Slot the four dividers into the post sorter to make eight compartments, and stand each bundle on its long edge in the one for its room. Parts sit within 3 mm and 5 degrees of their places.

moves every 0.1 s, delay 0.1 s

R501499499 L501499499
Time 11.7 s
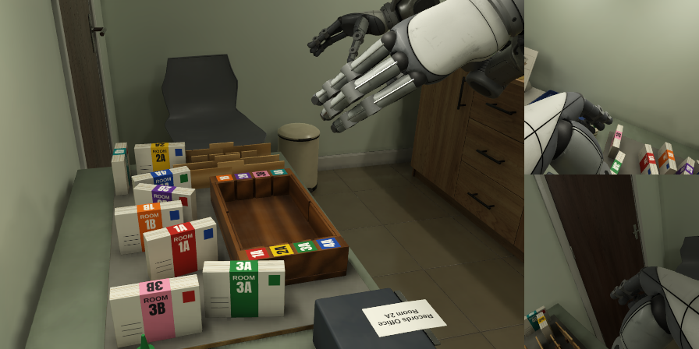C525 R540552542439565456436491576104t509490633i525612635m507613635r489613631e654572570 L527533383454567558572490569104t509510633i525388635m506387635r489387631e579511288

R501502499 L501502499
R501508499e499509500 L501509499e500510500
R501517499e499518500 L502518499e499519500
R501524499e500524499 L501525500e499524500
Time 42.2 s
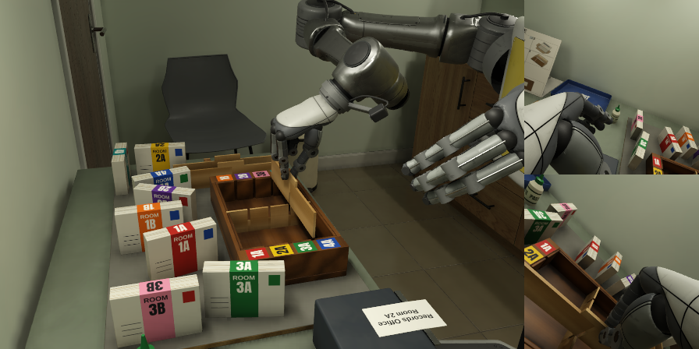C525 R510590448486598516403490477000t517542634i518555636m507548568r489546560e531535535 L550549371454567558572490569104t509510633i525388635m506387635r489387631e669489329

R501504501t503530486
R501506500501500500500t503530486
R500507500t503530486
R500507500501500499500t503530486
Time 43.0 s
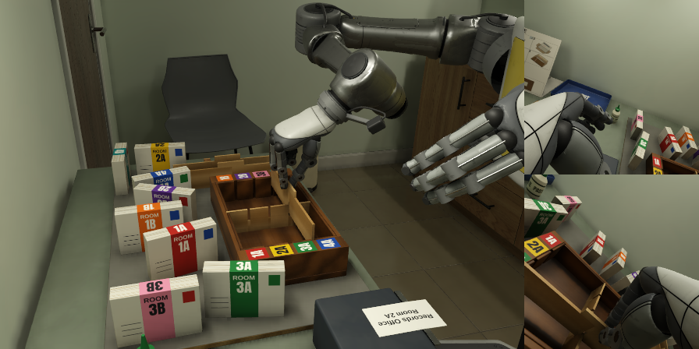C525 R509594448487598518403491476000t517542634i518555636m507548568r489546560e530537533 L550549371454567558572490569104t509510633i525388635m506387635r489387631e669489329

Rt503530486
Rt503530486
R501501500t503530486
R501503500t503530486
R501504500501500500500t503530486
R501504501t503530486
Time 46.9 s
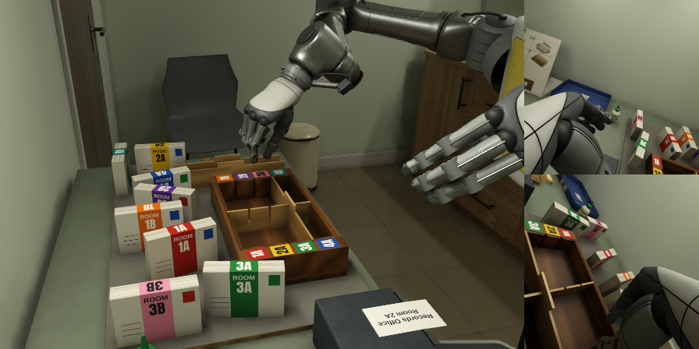C525 R497587465478597510433492426009t516533634i517569635m507547580r489544571e544530564 L550548371454567558572490569104t509510633i525388635m506387635r489387631e669489329

R486499521500480500500
R487500521500480500500
R487500522500480500500
R486500522500481500500
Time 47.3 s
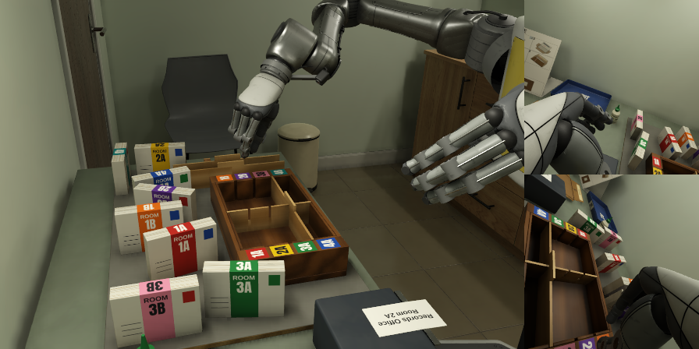C525 R491588473476597504457493410009t516533634i517569635m507547580r489544571e551526572 L550548371454567558572490569104t509510633i525388635m506387635r489387631e669489329

R486500521501481500500
R486502521501480501500
R486503520501480501500
R487505520501480500500
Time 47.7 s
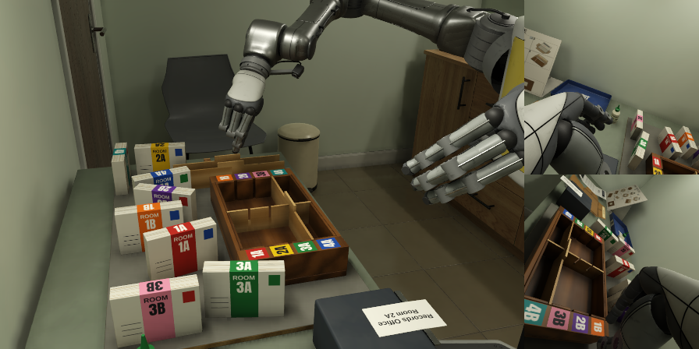C525 R485588482475597497484493402009t516533634i517569635m507547580r489544571e554520574 L550548371454567558572490569104t509510633i525388635m506387635r489387631e669489329

R488506520501480500500
R488509520501480500500
R488512519501481500500
R489516516501484500500
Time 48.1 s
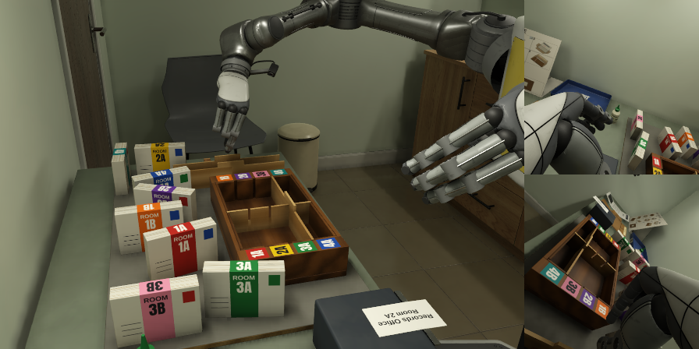C525 R479592490476597491512494401009t516533634i517569635m507547580r489544571e552528574 L550548371454567558572490569104t509510633i525388635m506387635r489387631e669489329

R493518510500489500500
R497515505e495510495
R500508502501498500500
hold
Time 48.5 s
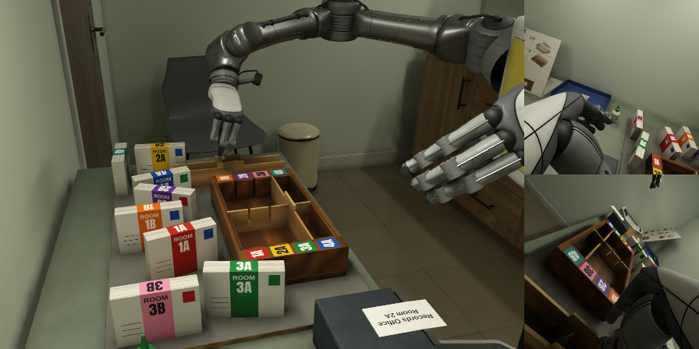C525 R476598493478597488524493403009t516533634i517569635m507547580r489544571e549536571 L550548371454567558572490569104t509510633i525388635m506387635r489387631e669489329

hold
hold
hold
R501508502t500502500
R502516503499500500500t501505500i500496500
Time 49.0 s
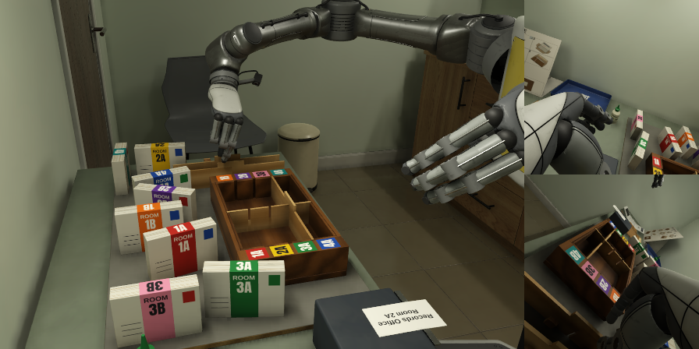C525 R476599493478597489525494403009t516533634i517569635m507547580r489544571e548536571 L550548371454567558572490569104t509510633i525388635m506387635r489387631e669489329

R502516502t501505500
R501508501t501505500i500496500
Rt501504500i501496500
Rt501504500i501496500
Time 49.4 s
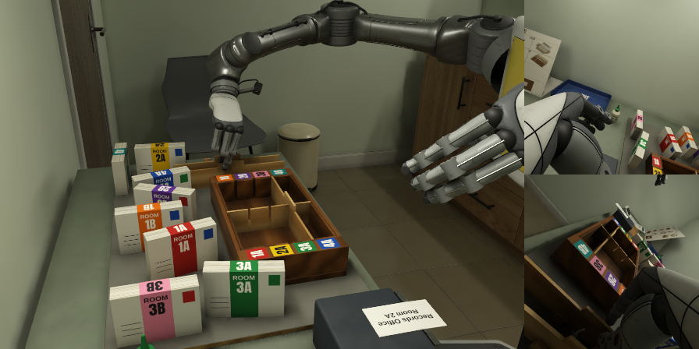C525 R476604494478597488525493403002t516538634i517565635m507547580r489544571e548539571 L550548371454567558572490569104t509510633i525388635m506387635r489387631e669489329

Rt500504500i500495500
Rt501504500i500496500
Rt501504500i500495500
Rt501504498i501495498
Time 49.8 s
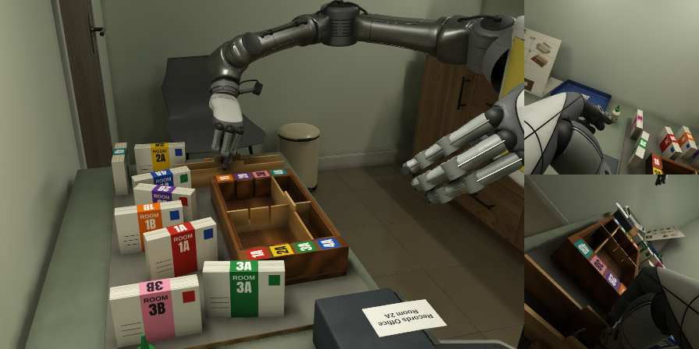C525 R477604494478597488525494403000t517542635i517561636m507547580r489544571e548539571 L550548371454567558572490569104t509510633i525388635m506387635r489387631e669489329

Rt502516493i503484493m500500498r500500498
R501498500t503526488i505474487m500500496r500500497
R501488500t503529486i505472485r500500497
R502476500500501500500t503528486m500500497r500500497
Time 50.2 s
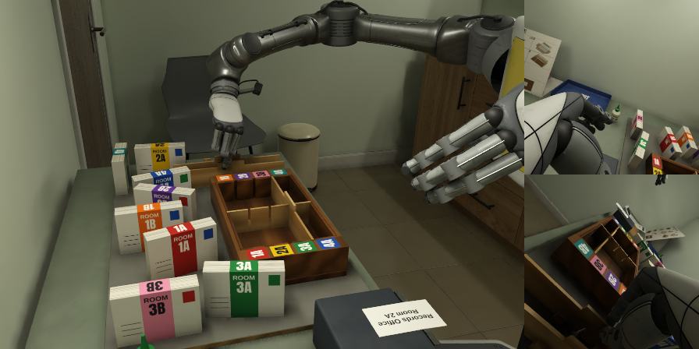C525 R476604494478597488525494403000t518544634i518558635m507547578r489544570e548539571 L550548371454567558572490569104t509510633i525388635m506387635r489387631e669489329

R503465497500507500500t503528487m500500497r500500497e506478504
R505461493500513500500t503528487m500500497r500500497e508471505
R507465489499517500500t503528487m500500497r500501497e510471506
R509473486499519500500t503528487m500500497r500501497e510473505
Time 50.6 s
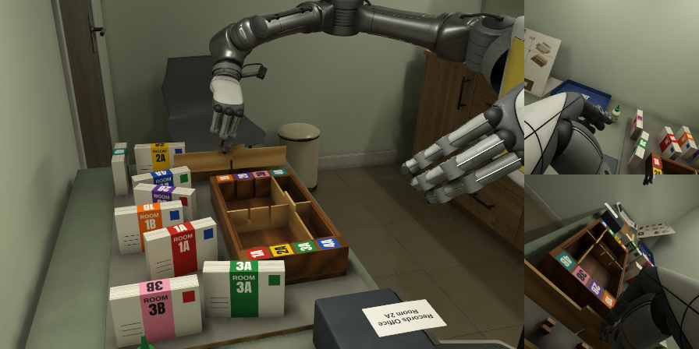C525 R477592493477597490516494401000t518545634i519558635m507547574r489544566e551531573 L550548371454567558572490569104t509510633i525388635m506387635r489387631e669489329

R509479484499520500500t503527487m500500497r500501497e509472502
R510482482499520500500t503528487m500500497r500501497
R511485480499520500500t503528487m500501497
R513487478499520500500t503528487r500501498
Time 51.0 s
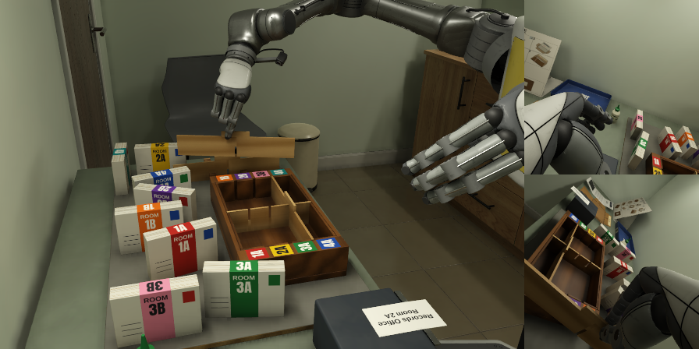C525 R480583487475597496488493401000t518545634i519558635m507547570r489545562e555519574 L550549371454567558572490569104t509510633i525388635m506387635r489387631e669489329

R513490477498520500500t503527486r500501499
R513492476498520500500t503527486
R513494476499521500500t504527486
R513495476499521500500t504527487i505472485
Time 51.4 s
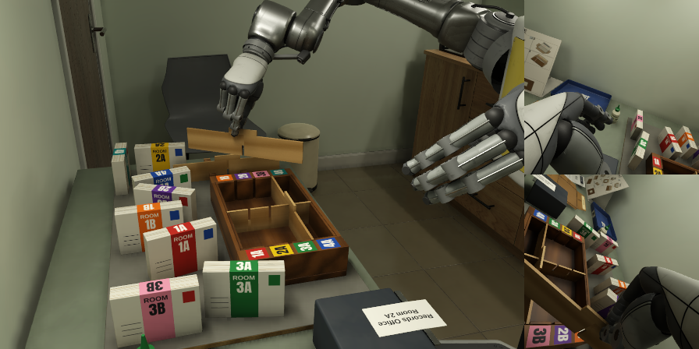C525 R485578477475597502461492408000t518545633i519558635m507548568r489546560e555512571 L550548371454567558572490569104t509510633i525388635m506387635r489387631e669489329

R513495476498521501500t504527487
R512495476498520501500t504527487
R512497476498520501500t504527487
R513498476499520500500t504527487
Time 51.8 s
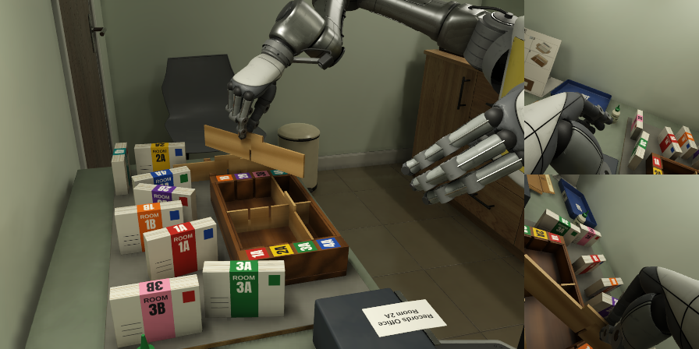C525 R490577468476597508436490424000t518545633i518558635m507548568r489546560e549515565 L550548371454567558572490569104t509510633i525388635m506387635r489387631e669489329

R513500476499520500500t504527487
R513501476499520500500t504527487e481496463
R513503476499520500500t504527487
R513505477500520500500t504527487
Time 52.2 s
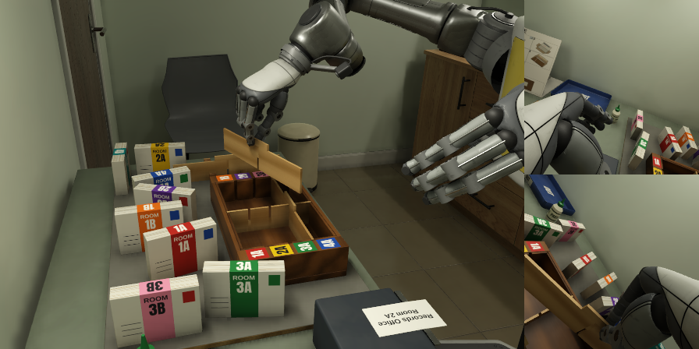C525 R495577458479597512417489445000t518545633i518558635m507548568r489546560e541516553 L550549371454567558572490569104t509510633i525388635m506387635r489387631e669489329

R512510478500519500500t504527487
R511515479500517500500t504527487
R508518486500512500500t504527487
R505517493500506500500t504527487
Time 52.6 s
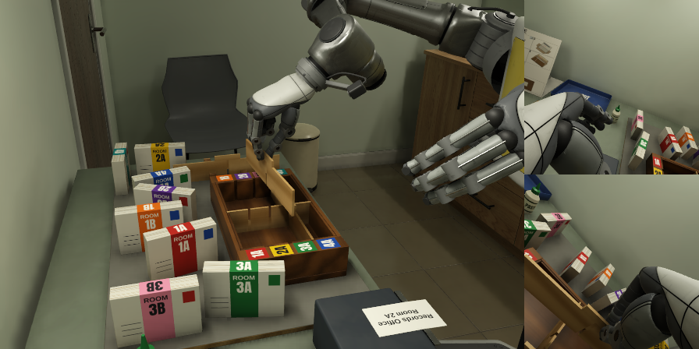C525 R500581448484597517405489469000t518545633i518558635m507548568r489546560e534517536 L550549371454567558572490569104t509510633i525388635m506387635r489387631e669489329

R502511499t504527487
R502505500500501500500t504527487
R501501501t504527487
Rt504527487
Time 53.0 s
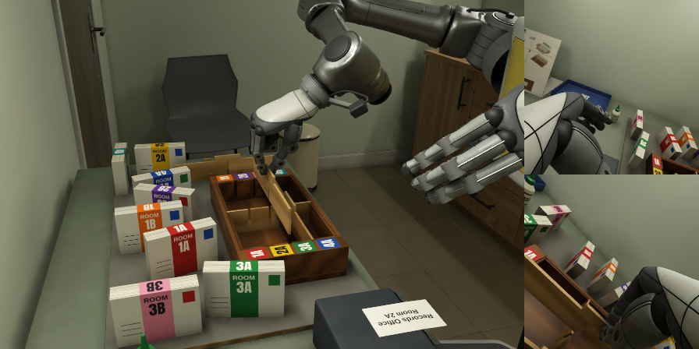C525 R501586446485597518404489475000t518545633i518558635m507548568r489546560e532520531 L550548371454567558572490569104t509510633i525388635m506387635r489387631e669489329

Rt504527487
R501499501t504527487
Rt504527487
R501502500499499500500t504527487
R501505500t504527487
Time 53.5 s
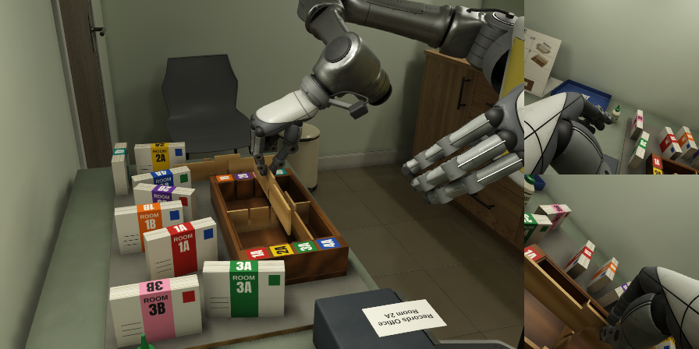C525 R501587446485597518404489475000t518545633i518558635m507548568r489546560e532520531 L550548371454567558572490569104t509510633i525388635m506387635r489387631e669489329

R501505501499499500500t504527487
R501502501t503527487
R501502501t503527487
R501503501t503527487e500499499
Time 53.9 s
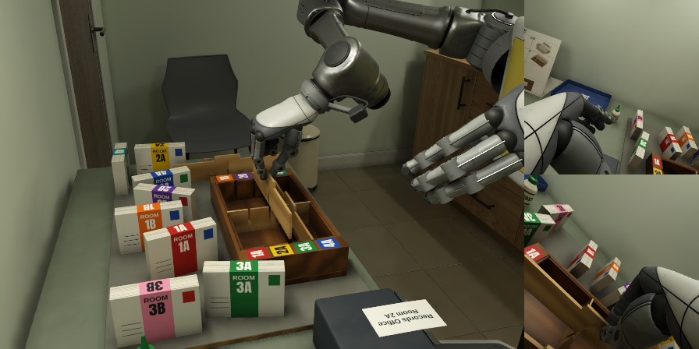C525 R501589446485597517404489474000t518545633i518558635m507548568r489546560e532522532 L550549371454567558572490569104t509510633i525388635m506387635r489387631e669489329

R501503501t503527487e500499499
R500501502t503527487
R500502502t503527487
R501504502t503527487
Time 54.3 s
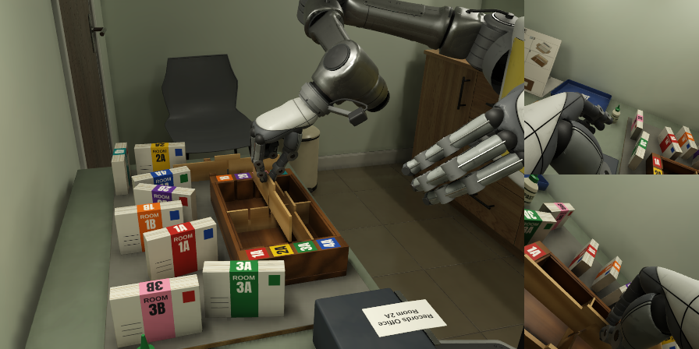C525 R501590446485597517404489474000t518545633i518558635m507548568r489546560e532522532 L550549371454567558572490569104t509510633i525388635m506387635r489387631e669489329

R502506500t503527487
R502507500501500501500t503527487
R501508500t503527487
R501507500501500500500t503527487
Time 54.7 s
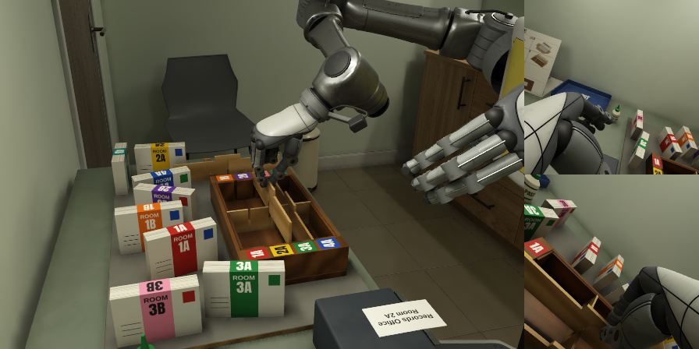C525 R501593446484597518404489474000t518545633i518558635m507548568r489546560e531524531 L550548371454567558572490569104t509510633i525388635m506387635r489387631e669489329

R501503500501500500500t503527487
Rt503527487
Rt503527487
Rt503527487
Rt503527487
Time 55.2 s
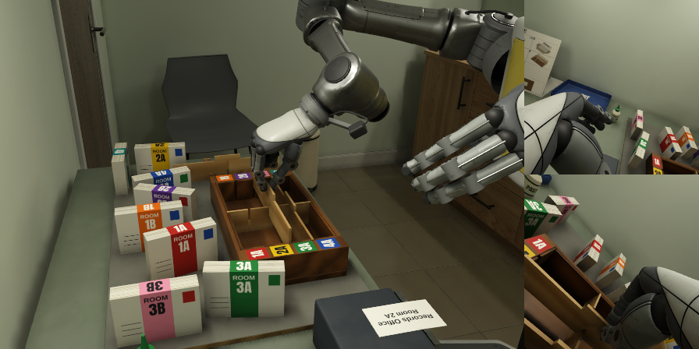C525 R501594446484597519404489474000t518545633i518558635m507548568r489546560e531525530 L550549371454567558572490569104t509510633i525388635m506387635r489387631e669489329

R501501501t503527487
R501503501t503527487
R501504501t503527487
R501505501t503527487
R501505501t503527488
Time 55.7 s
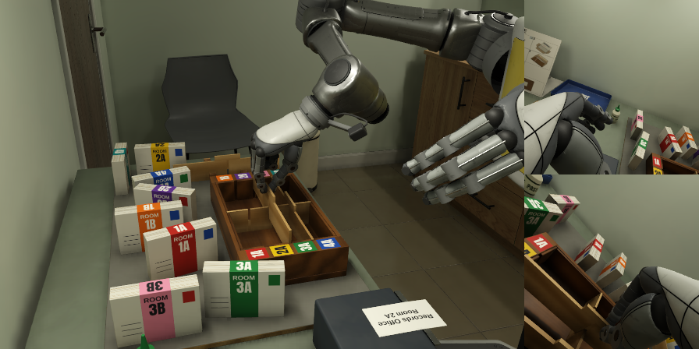C525 R501596446484597519404489474000t518545633i518558635m507548568r489546560e531526530 L550548371454567558572490569104t509510633i525388635m506387635r489387631e669489329

R502505501t503527488
R502505501t503527487i506472485
R501506501t503527487
R501506501t503527487
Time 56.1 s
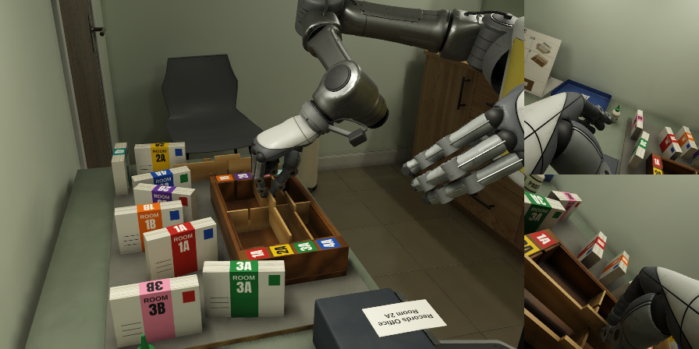C525 R501598446484597519404489474000t518545634i518558635m507548568r489546560e530528530 L550549371454567558572490569104t509510633i525388635m506387635r489387631e669489329

R501505501t503527487
R501504501t503527487
R501503501t503527487
Rt503527487
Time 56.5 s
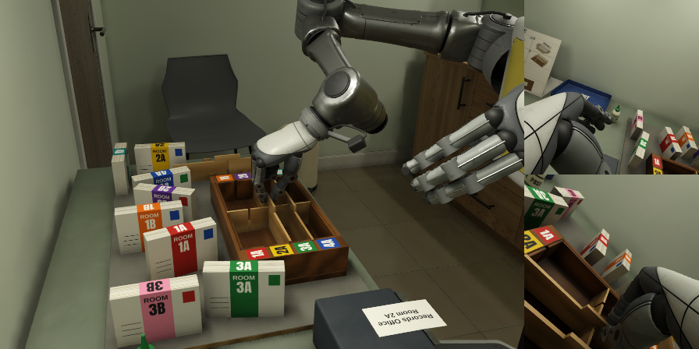C525 R501601446484597519404489474000t518545634i518558635m507548568r489546560e530530529 L550549371454567558572490569104t509510633i525388635m506387635r489387631e669489329

R501500501t503527487
Rt503527487
Rt503527487
Rt501514495i503485494
R501498501t500499500i500499500
Ri500501500
hold
